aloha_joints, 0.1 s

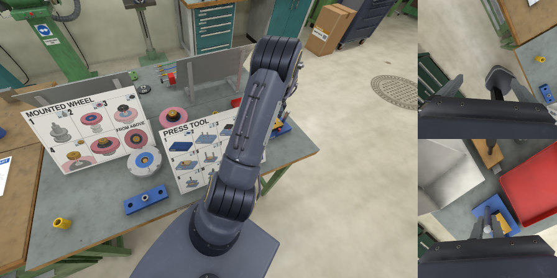R joints 64 26 -22 85 9 52 -121, 137 -675 110, 0 0 -100, 56 -83 0, 18. L joints 10 6 -22 84 -15 80 -6, 359 478 327, 0 0 -100, 42 -91 0, 110. Torso joints 586. Base. Head -52 55. Camera 16 -58 739, 36 -45 -82, -78 -62 0
[0.175, 0.098, -0.384, 1.460, -0.262, 1.404, -0.097, 1.00, 1.121, 0.450, -0.391, 1.476, 0.160, 0.900, -2.118, 0.16, 0.586, 0.000, 0.000, 0.000, -0.902, 0.954]

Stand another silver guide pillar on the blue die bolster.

[0.175, 0.098, -0.384, 1.460, -0.262, 1.404, -0.097, 1.00, 1.123, 0.460, -0.388, 1.476, 0.163, 0.891, -2.119, 0.00, 0.586, 0.000, 0.000, 0.000, -0.901, 0.954]
